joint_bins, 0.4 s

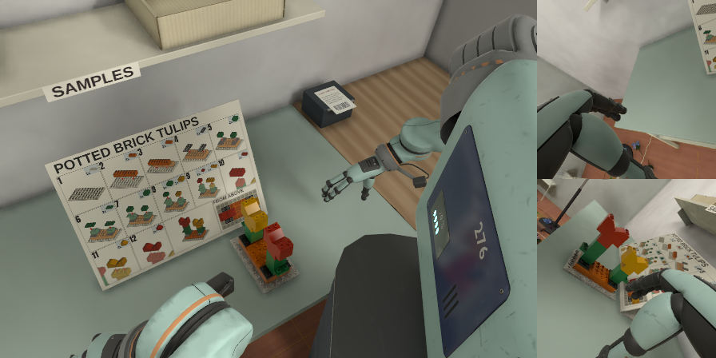R joints -57 35 8 113 115 -32 -78, 116 -384 882, 23 9 -97, 90 35 25, 81, tips 13 -10 103, 20 90 104, 5 89 105. L joints 71 57 -75 134 76 -105 128, 385 122 1112, 0 0 -100, -100 0 0, 81, tips 13 10 103, 18 -89 104, 3 -90 105. Torso joints 408. Base. Camera 226 253 1630, 7 -66 -75, -99 -16 4

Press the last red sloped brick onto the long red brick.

done
